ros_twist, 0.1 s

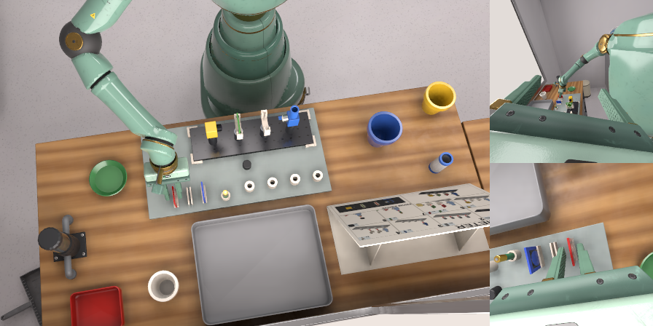R 428 -522 62, 37 -16 -92, -41 -91 0, 23. L 381 103 523, -26 -96 -7, -87 26 -42, 110. Base. Camera 794 -536 1367, -25 17 -96, 54 84 1

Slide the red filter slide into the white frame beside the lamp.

right_twist: {linear: {x: -0.007, y: -0.001, z: 0.002}, angular: {x: 0.00, y: 0.00, z: 0.00}}
right_gripper: {position: 0.000}
left_twist: {linear: {x: 0.000, y: 0.000, z: 0.000}, angular: {x: 0.00, y: 0.00, z: 0.00}}
left_gripper: {position: 0.110}
cmd_vel: {linear: {x: 0.000, y: 0.000}, angular: {z: 0.00}}
